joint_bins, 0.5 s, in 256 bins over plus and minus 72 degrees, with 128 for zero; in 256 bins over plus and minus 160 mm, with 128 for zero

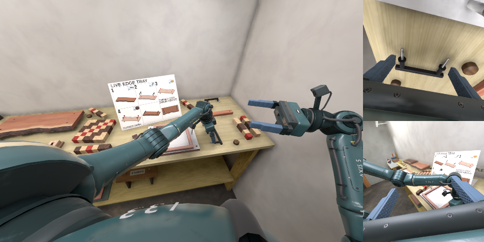R joints 37 21 -14 94 -71 80 -54, 482 -66 338, -4 100 -7, 100 4 1, 110. L joints 54 -1 -32 41 -143 75 140, 634 58 39, 18 -28 -94, 86 51 2, 110. Torso joints 479. Base. Camera 107 32 575, 70 28 -66, 38 -93 0

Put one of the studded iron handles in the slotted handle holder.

128 128 128 128 128 128 128 255 128 128 128 126 128 126 126 255 128 128 128 128
